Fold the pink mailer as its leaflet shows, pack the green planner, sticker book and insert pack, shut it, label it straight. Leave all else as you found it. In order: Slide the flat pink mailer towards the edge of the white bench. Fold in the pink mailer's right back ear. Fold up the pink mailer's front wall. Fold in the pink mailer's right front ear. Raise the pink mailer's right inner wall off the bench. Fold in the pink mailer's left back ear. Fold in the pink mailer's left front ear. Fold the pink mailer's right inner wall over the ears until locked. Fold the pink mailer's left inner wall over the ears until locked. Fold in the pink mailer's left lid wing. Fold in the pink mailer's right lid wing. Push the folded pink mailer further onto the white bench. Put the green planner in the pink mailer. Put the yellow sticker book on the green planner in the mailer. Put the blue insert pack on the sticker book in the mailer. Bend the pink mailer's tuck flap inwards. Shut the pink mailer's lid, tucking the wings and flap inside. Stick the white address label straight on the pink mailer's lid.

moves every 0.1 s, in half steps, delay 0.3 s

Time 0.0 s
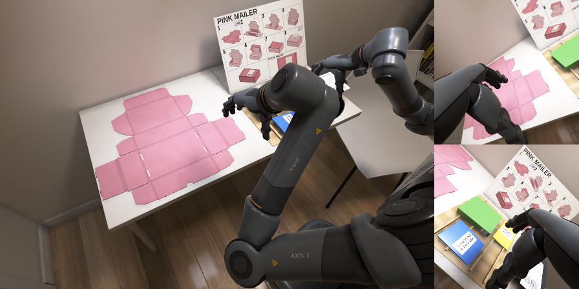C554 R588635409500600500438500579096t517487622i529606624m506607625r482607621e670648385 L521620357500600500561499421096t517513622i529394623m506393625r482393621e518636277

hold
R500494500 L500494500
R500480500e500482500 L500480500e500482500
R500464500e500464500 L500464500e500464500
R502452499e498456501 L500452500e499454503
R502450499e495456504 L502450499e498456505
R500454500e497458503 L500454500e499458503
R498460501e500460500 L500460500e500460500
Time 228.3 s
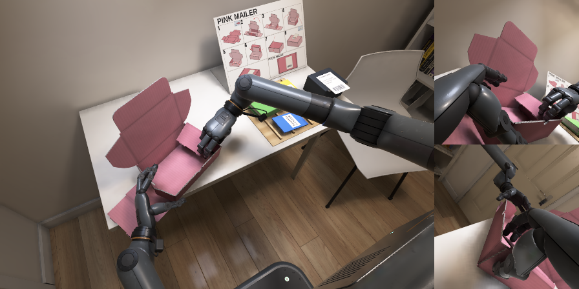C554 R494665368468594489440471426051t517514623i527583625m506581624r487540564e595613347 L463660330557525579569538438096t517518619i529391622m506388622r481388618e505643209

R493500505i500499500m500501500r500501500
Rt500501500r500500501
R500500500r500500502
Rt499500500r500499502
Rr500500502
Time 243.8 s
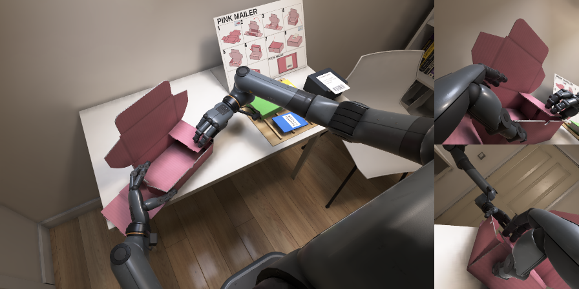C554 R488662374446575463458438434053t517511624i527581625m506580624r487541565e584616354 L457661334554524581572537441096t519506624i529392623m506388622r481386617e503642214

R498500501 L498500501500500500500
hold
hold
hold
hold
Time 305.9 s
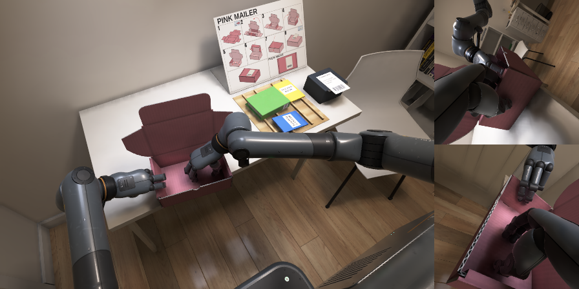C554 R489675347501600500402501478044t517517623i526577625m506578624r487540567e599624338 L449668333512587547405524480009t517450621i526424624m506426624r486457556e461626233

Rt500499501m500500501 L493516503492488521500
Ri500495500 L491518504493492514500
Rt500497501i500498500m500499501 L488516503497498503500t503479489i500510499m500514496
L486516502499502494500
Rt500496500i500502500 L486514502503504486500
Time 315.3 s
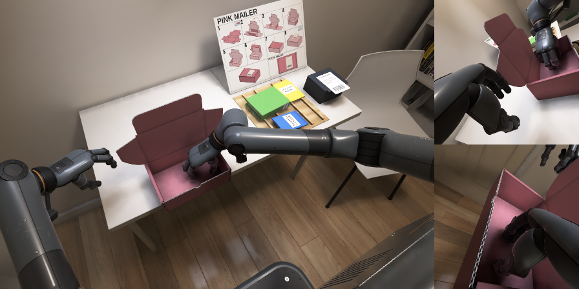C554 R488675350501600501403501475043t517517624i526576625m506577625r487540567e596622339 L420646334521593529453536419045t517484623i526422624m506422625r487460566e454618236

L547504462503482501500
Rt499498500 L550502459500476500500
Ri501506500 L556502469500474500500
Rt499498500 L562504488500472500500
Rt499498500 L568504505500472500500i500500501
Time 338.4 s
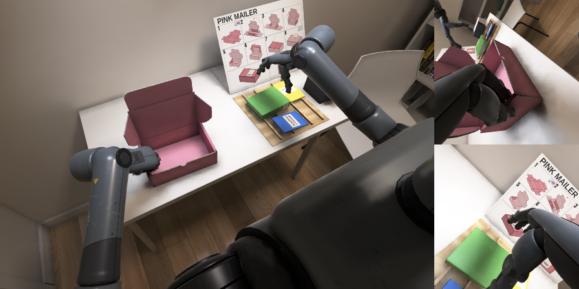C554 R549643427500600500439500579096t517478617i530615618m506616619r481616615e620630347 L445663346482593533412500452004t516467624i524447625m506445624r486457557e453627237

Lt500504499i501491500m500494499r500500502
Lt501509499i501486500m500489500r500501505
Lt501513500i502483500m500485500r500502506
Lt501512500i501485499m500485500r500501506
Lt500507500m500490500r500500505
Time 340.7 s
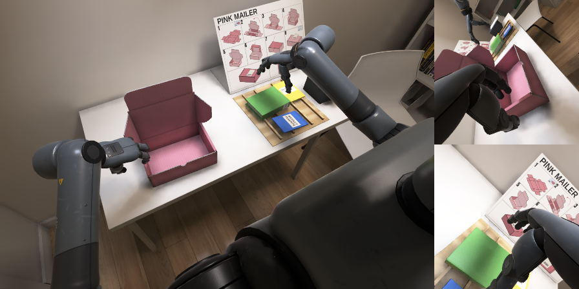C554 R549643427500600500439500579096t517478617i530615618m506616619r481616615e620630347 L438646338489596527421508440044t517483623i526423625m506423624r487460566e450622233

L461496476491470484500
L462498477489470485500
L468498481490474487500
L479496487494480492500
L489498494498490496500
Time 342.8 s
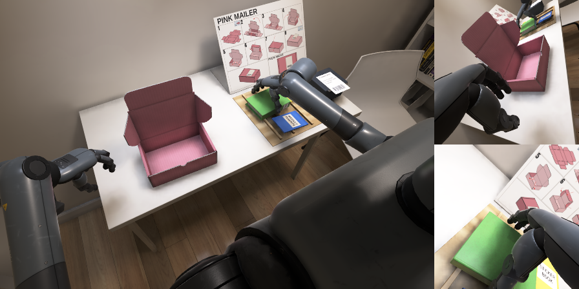C554 R546669428500600500445500583096t517478617i530615618m506616619r481616615e617636340 L422642326506599513456514411044t517483623i526423625m506423624r487460566e450620228

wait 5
Rt500506503i499493504m500494503r501495503
Rt500511506i499488506m500489505r501489506
Ri499486506m500488505r501488505
R500500500500502500500t500495498i500498501m500489503r501489503
Rt500494497m500493501
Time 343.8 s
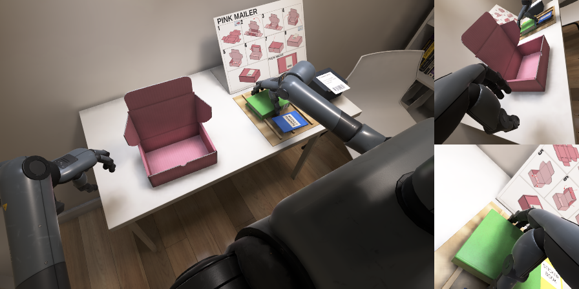C554 R546671428500600500445500583096t517479617i530614619m506615620r481615616e617636339 L422642326506599513456514411044t517483623i526423625m506423624r487460566e450620228

Rt501518506i499493503m500498501r500499500
Rt501531509i499488504m500498501r500499500
Rt501539509i499484505m500495501r500498500
Ri499482505m500493500r500496501
Rt501533506i499481505m500491500r500494501
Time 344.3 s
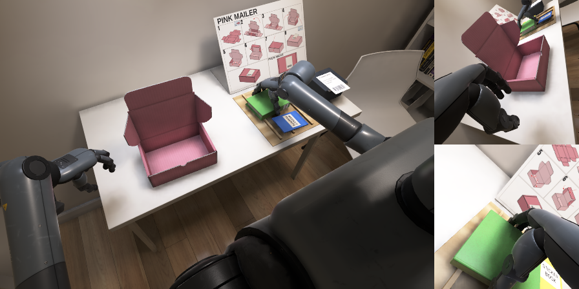C554 R546670428500600500445500584096t517476617i529609622m506603625r482602621e617636339 L422642327506599513456514411044t517483623i526423625m506423624r487460566e450620228

Ri499481505
Rt501532506i499483505m500491501
hold
R499500503
R501492502
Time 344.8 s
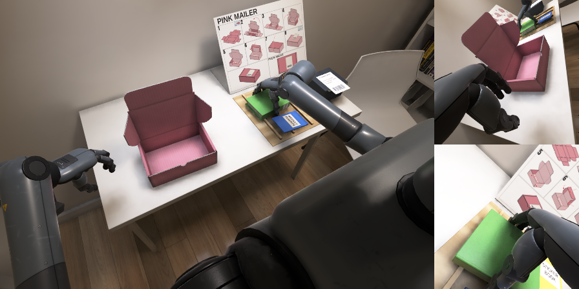C554 R546670428500600499445501584096t517483620i529609622m506605624r482605620e617636340 L422642326506599513456514411044t517483623i526423625m506423624r487460566e450620228

R500474500t500530506i499480506r500492502
R500452500
R498432501
R498416501
R499418503
R499432503
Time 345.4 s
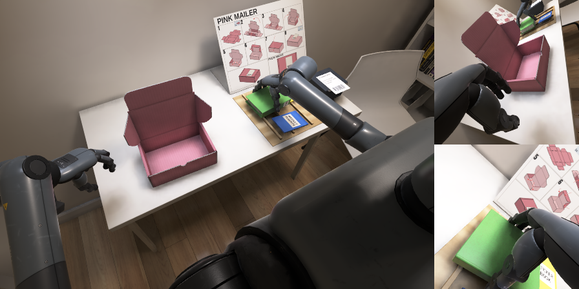C554 R546665428500600500445500584096t517483620i530610622m506606624r482605620e617635341 L422642327506599513456514411044t517483623i526423625m506423624r487460566e450620228

R492458491
R483478470
R469494444500502500500
R458496423
R449496409500502500500
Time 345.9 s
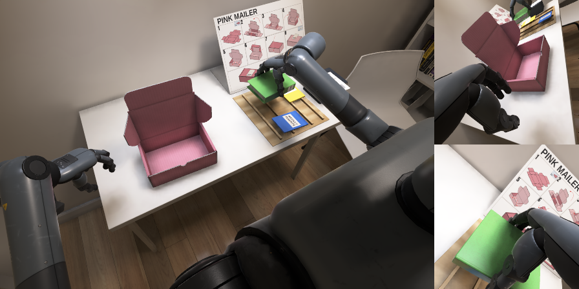C554 R545647427500600500445500584096t516482620i529610622m506605625r482605620e616632346 L422642327506599513456514411044t517483623i526423625m506423624r487460566e450620228

R449496407500504500500
R447496408
R447498408499502498500
R449496407499502498500
R449496407498502501500
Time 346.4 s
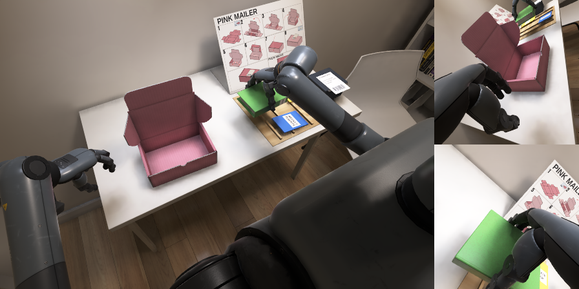C554 R534646407500600501447499585096t516482620i529610622m506605625r482605620e614637339 L422642326506599513456514411044t517483623i526423625m506423624r487460566e450620228

R449496407498502501500t502531506i499482505r500493502
R449496407500502500500
R447496408500504500500
R446496406
R443496418500502500500
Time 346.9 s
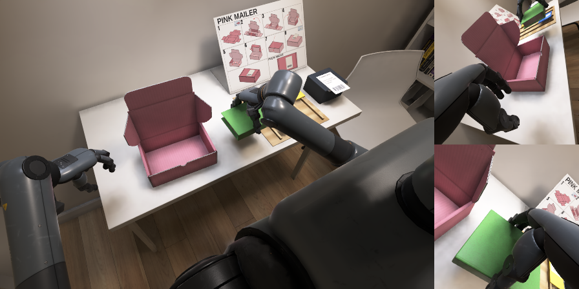C554 R520645381500600500449499586096t516482620i529610622m506605625r482605621e607642332 L422642327506599513456514411044t517483623i526423625m506423624r487460566e450620228

R434498435505502502500e457494517
R424504461511504506500t500529506r500493502e456486530
R415508489515506509500e449486522
R407508501518506512500e440488513
R404508505522506510500e437486510
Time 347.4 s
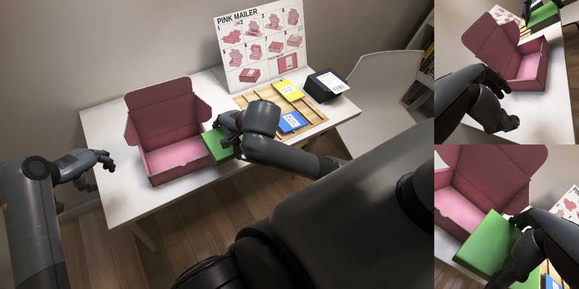C554 R505645358499600503452497588096t517483620i529610622m506605625r482605621e595643330 L422642326506599513456514411044t517483623i526423625m506423624r487460566e450620228

R415508504520506511500e444484507
R432506504515504509500
R458504503509502507500
R481502502
hold
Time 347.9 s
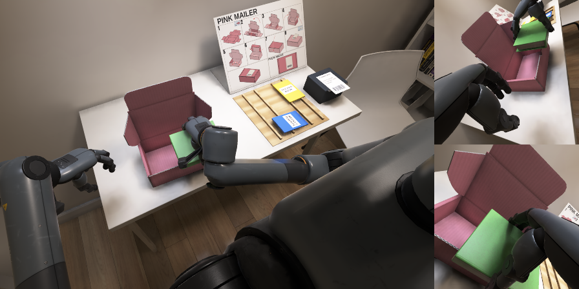C554 R480647358491597521459477588096t517482620i529609622m506605625r482605621e579639334 L422642326506599513456514411044t517483623i526423625m506423624r487460566e450620228

R503498501t499530506i499482505r500494501
hold
R494502502503500501500 L503500501500502500500t500506500i501495500m500494500
R482508508 L509502505503508503500t500511500i501489500m500489500
R467514514505498502500 L515506509509516505500
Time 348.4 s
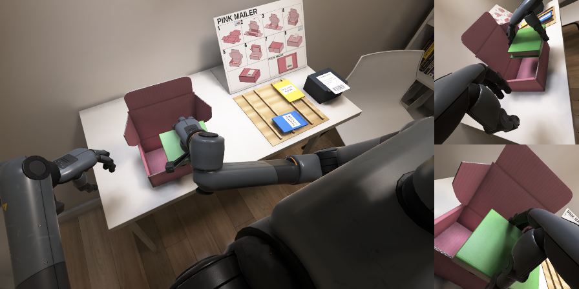C554 R475648359488596525460472587096t517482620i529609622m506605625r482605621e575637334 L422642326506599513456514411044t517483623i526423625m506423624r487460566e450620228

R456520519508498503500 L519508514512524508500
R460528518509498505500 L522510515514528507500
R472536512509498505500 L524510516514528507500
R488538507506500504500 L524508516515528509500
R497538503 L526508515515528509500
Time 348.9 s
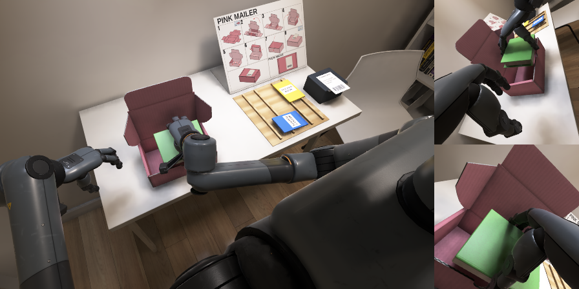C554 R468651362487595529460468586096t516482620i529609622m506605625r482605621e571636335 L425643328504598518446517418064t516493623i527413625m506413624r487460566e451621229

R502554504t503532507i499483505r500495501 L522510515512524508500
R501566506499500498500 L511510515509520505500
R502574510500502496500 L505512517504514505500
R503578516503504497500t506538509i499486503m500491500r500496501e511506504 L509514525500508504500
R492504508500500500500t508538509i500493501m500495499r500497500e501500502 L489504505498496496500
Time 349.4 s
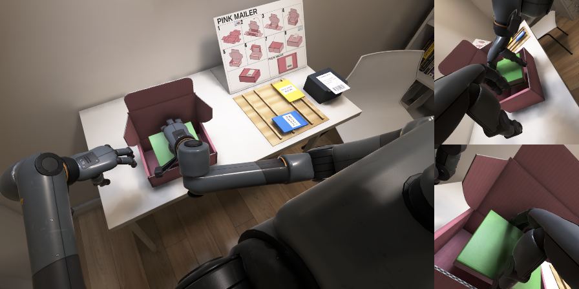C554 R464656363484594530460466585096t511480618i529607623m506604625r482605621e570635334 L432645332503595530425522437065t516494623i527412625m506412624r487460566e451623232

Ri500495501r500498500
Rt507530505i500495501m500496500r500498500 L488500497499498498500
Rt503515499i500494499r500498500
Ri500495499
R504490500t501471497i502518497m500513500r500505499 L499496498497498499500
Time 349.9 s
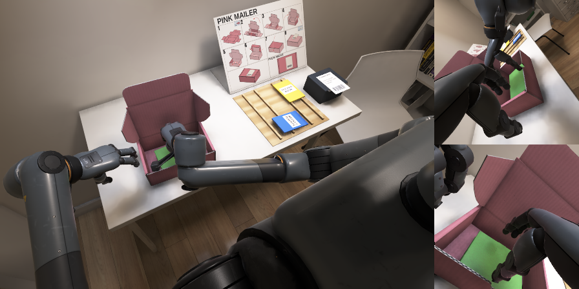C554 R463657362488597520457477587064t514510626i527588628m506592625r483599622e567635333 L432646334503595531423522441065t516494623i527412625m506412624r487460566e451624232

R502476506503504501500t500467497i502518498m500514500r499506499e497488519 L486498497494492496500
R507458506499506498500i501515498e492484527 L473494494491486495500
R520446496496506495500i501506498e494490516 L465488489486478493500
R537446486491504495500i500503499e503500501 L461484484483474490500
R555460472486498493500e521512493 L456482484481472491500
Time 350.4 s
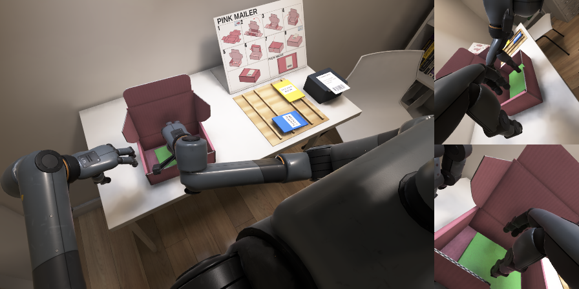C554 R463656363486596525459471587081t517501625i528597626m506600625r483601621e568634335 L431645333503596529424522438065t516494623i527412625m506412624r487460566e451623233

R563480470484490489500e537518495 L458484488483474492500
R559492481490478491500e550516511 L467490490486480493500
R551498491495468493500e562508527 L480494494491486495500
R550500496495464493500e565504529 L490496498
R549498496495464493500e563502520
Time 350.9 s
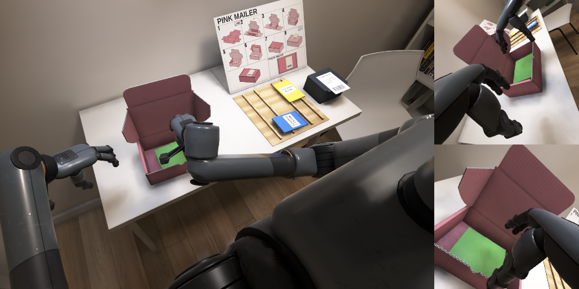C554 R474645357492598516457482589096t517491623i529603624m506603625r482603621e572635336 L420642329506599516442516420065t516494623i527412625m506412624r487460566e447618233

R549500496496466495500e564500516
R547500497496466495500
R547502497498464494500
R547500497498464494500
R547500497495464493500
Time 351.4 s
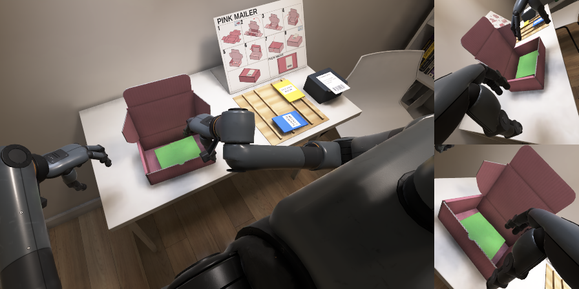C554 R488644355494599509431489571096t517491623i529603624m506603625r482603621e590636342 L417641328507599512448514416065t516494623i527412625m506412624r487460566e446617233

R548500501495466493500
R553500512498468494500
R557500530498470496500
R561502554499474498500
R566504572500478500500
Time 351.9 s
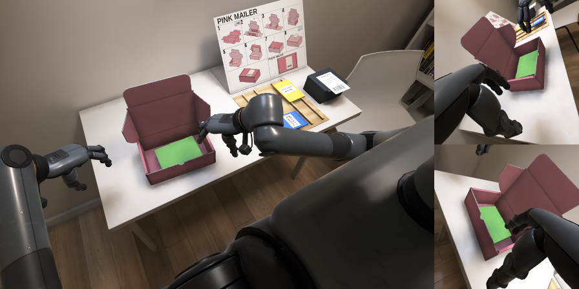C554 R501645354497600504411496545096t517491623i529603624m506603625r482603621e607634346 L417641328507599512448514416065t516494623i527412625m506412624r487460566e446617233

R569504579500478500500
R570504581499478498500
R567502580501480497500
R567502580502480499500
R567504580500478500500e548442516
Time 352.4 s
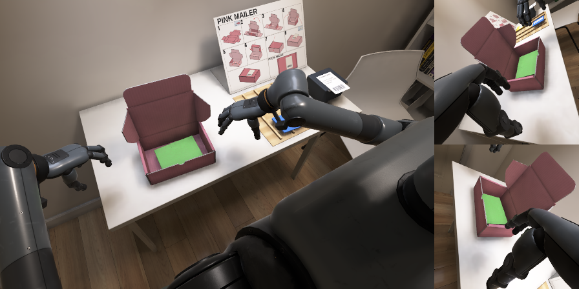C554 R518645369498600503402497521096t517491623i529603624m506603625r482603621e627625349 L417641328507599512448514416065t516494623i527412625m506412624r487460566e446617233

R567504578500478500500e538444516
R567502580502478499500
R569504579499478498500
R569504579499478498500
R567504578502478499500
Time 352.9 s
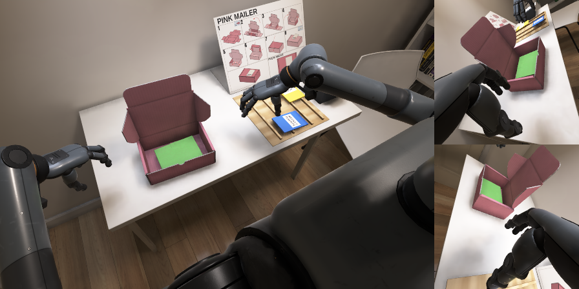C554 R537646391498600503400498501096t517491623i529603624m506603625r482603621e640611352 L417641328507599512448514416065t516494623i527412625m506412624r487460566e446617233

R567504578502478499500
R567504578499478498500
R567502578499480498500
R566504576502480499500
R567506578502478499500
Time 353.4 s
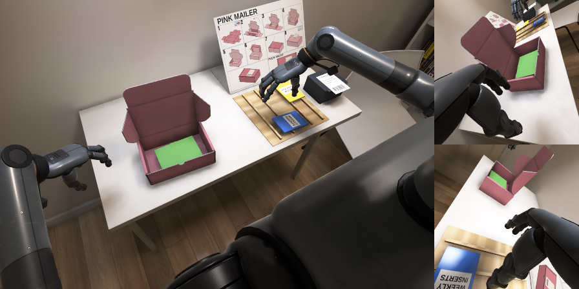C554 R555647413498600503402498481096t517491623i529603624m506603625r482603621e641605356 L417641328507599512448514416065t516494623i527412625m506412624r487460566e446617233

R561506574501480497500
R550504559501484497500
R535504539501488497500
R517502519
hold
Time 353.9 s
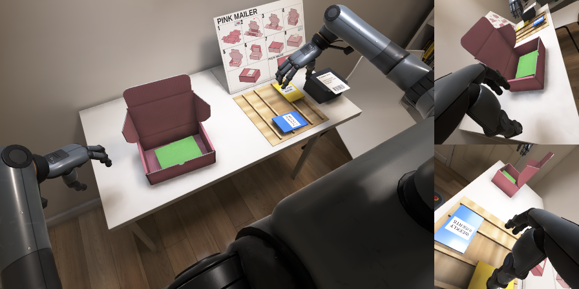C554 R573647435497600502408499462096t517491623i529603624m506603625r482603621e631601366 L417641328507599512448514416065t516494623i527412625m506412624r487460566e446617233

hold
hold
R500500500
hold
R503500497 L503500497 B502500500
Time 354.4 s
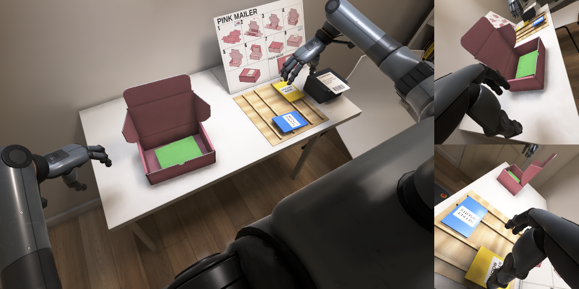C554 R578648440498600503410500457096t517491623i529603624m506603625r482603621e626599369 L417641328507599512448514416065t516494623i527412625m506412624r487460566e446617233

R505500491 L507500491 B505500500
R507500486 L509500485 B508500500
R510500483 L510502483 B511500500
R512500482 L510502483 B512500500
R510498483 L510500483 B511500500
R509498485 L509498485 B509500500
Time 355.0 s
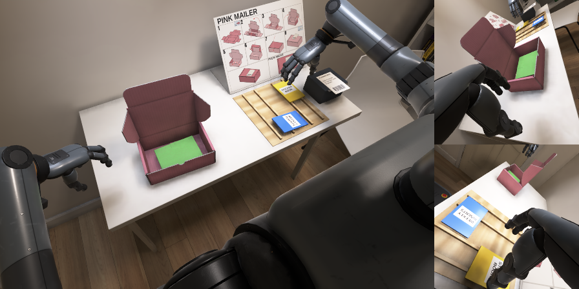C554 R578648440498600503410500457096t517491623i529603624m506603625r482603621e627599369 L417641328507599513447514416065t516494623i527412625m506412624r487460566e446618233

R507498491 L506498489 B506500500
L502500495
R501500497
hold
hold
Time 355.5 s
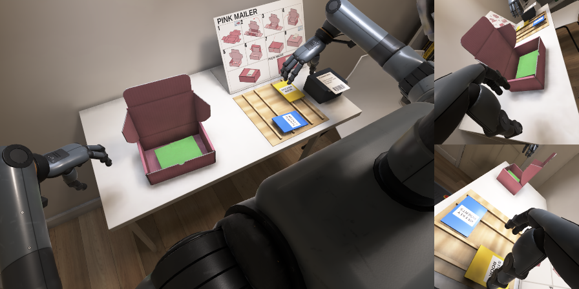C554 R578648441499600503410500457096t517491623i529603624m506603625r482603621e630600371 L417641329507599512448514416065t516494623i527412625m506412624r487460566e445618233

hold
R497514508500498500500
R495530518497496499500
R490550528496496500500
R487562534496494500500
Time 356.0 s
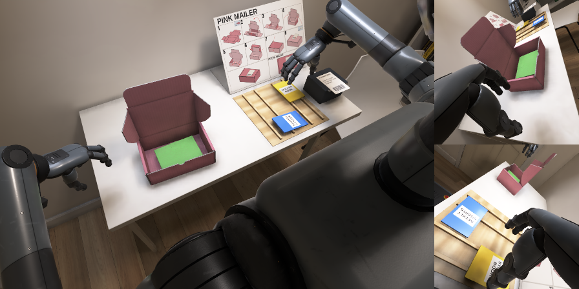C554 R578648440498600503410500457096t517491623i529603624m506603625r482603621e630600371 L417641329507599512448514416065t516494623i527412625m506412624r487460566e445618233

R489568531497494499500
R492566521499496498500
R495560509500498500500
R499554503
R500542500
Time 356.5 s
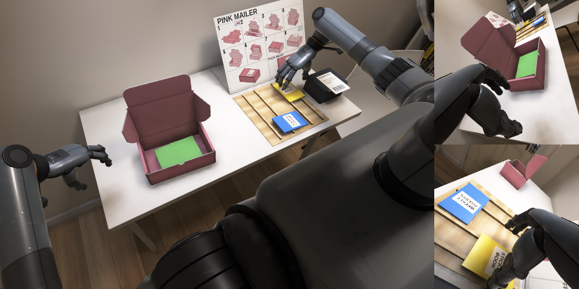C554 R576661448499600499412498453096t517491623i529603624m506603625r482603621e614601378 L417641329507599512448514416065t516494623i527412625m506412624r487460566e445618233

R498530501
R500518500
R501512497
hold
hold
